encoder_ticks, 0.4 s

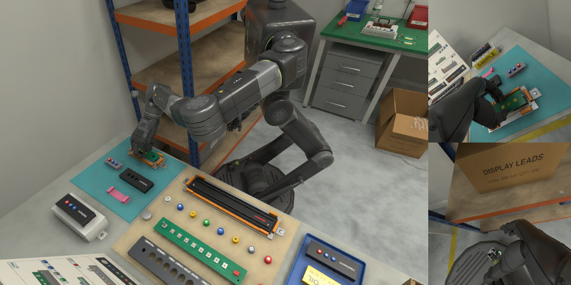R joints -46 6 8 82 88 -14 1, 71 -258 508, 36 66 -66, 42 -75 -51, 96, tips 15 -12 123, 21 106 124, 4 106 125, -13 107 122, -28 104 102. L joints 81 37 -100 101 46 -95 122, 501 218 842, 1 -1 -100, -60 -80 0, 19, tips 15 -29 123, 23 -62 125, 7 -65 125, -10 -43 57, -22 -42 52. Torso joints 292. Base. Camera 315 911 1502, -7 -73 -68, -99 11 -1
1527,2116,2143,2979,3048,1894,2063,96,15,-12,123,21,106,124,4,106,125,-13,107,122,-28,104,102,2971,2469,915,3196,2567,972,3436,19,15,-29,123,23,-62,125,7,-65,125,-10,-43,57,-22,-42,52,292,0,0,2048

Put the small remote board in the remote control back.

1527,2116,2142,2979,3046,1895,2065,96,15,-12,123,21,106,124,4,106,125,-13,107,122,-28,104,102,2966,2468,913,3192,2562,977,3437,5,16,-32,122,23,-60,124,6,-64,124,-10,-43,57,-21,-41,53,292,0,0,2048
